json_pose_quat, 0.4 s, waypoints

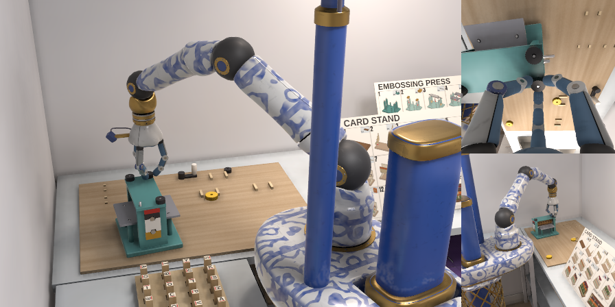R 572 259 163, 0 -1 -100, 69 -73 0, 21, tips 0 -19 146, 16 8 147, -16 10 147. Base. Camera -883 790 935, 80 -43 -43, -48 -88 -1
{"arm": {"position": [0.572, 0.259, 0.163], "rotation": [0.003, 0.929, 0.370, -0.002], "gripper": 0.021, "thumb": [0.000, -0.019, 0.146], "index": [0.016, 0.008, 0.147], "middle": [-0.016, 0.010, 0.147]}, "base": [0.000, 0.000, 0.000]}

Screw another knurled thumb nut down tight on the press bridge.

{"arm": {"position": [0.572, 0.259, 0.173], "rotation": [0.003, 0.913, 0.408, -0.002], "gripper": 0.034, "thumb": [0.000, -0.026, 0.146], "index": [0.023, 0.012, 0.146], "middle": [-0.023, 0.013, 0.146]}}
